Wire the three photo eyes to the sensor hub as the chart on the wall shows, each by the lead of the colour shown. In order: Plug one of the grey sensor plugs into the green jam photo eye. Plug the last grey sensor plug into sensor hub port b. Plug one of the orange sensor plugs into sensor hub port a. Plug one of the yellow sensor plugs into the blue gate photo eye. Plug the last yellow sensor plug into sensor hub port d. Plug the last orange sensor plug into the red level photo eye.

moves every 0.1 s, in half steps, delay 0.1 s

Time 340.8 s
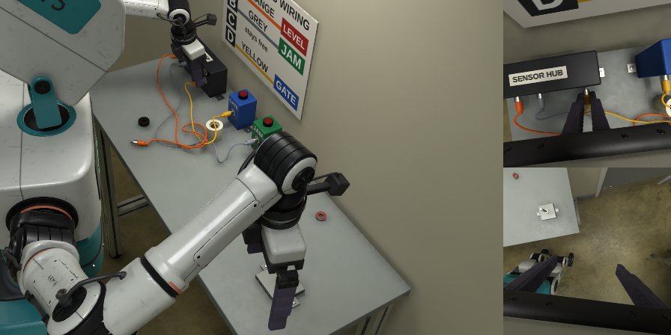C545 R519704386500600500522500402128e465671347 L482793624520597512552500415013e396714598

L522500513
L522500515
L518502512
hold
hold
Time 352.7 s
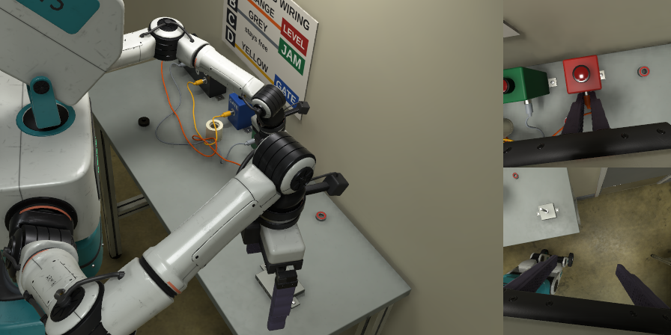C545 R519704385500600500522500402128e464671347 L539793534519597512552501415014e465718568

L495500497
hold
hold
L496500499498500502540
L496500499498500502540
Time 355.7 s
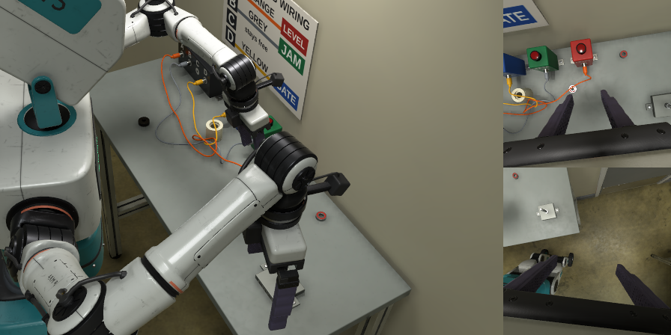C545 R519704386500600500522500402128e464671347 L521765524521597513552500415060e460705573

hold
hold
hold
hold
hold
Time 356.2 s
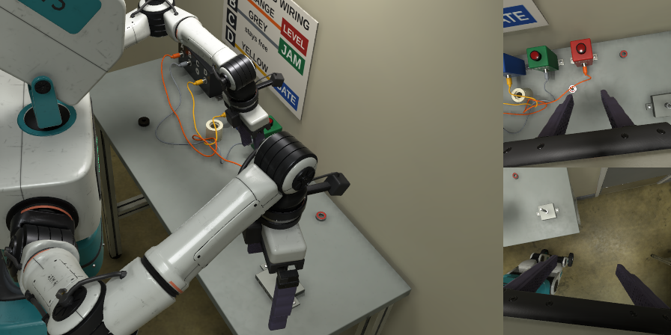C545 R519704386500600500522500402128e464671347 L521765524521597513552500415060e460705573

done
